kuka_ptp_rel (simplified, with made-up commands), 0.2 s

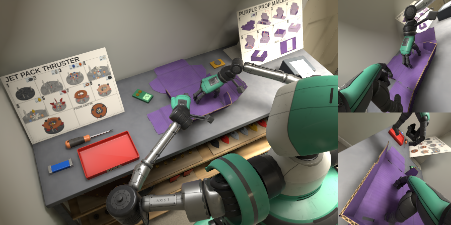R joints 73 36 -71 87 87 -58 -41, 556 -44 17, 16 -1 -99, 15 99 1, 77, tips 13 2 124, 23 95 125, 6 93 125, -10 41 64, -21 39 58. L joints 58 66 -56 132 45 -53 38, 478 121 100, 26 -13 -96, -82 49 -29, 33, tips 15 -14 109, 15 -80 109, 6 -44 75, -10 -40 66, -21 -39 59. Torso joints 238. Base. Camera -149 503 1035, 55 -27 -79, -43 -90 1

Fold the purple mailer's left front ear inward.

R: PTP_REL {A1 0.01, A2 -0.10, A3 -0.01, A4 -0.15, A5 0.02, A6 -0.02, A7 -0.06}
R: GRIP(78.2)
L: PTP_REL {A1 -3.40, A2 0.29, A3 -0.87, A4 2.48, A5 -6.39, A6 -4.80, A7 8.77}
L: GRIP(33.0)
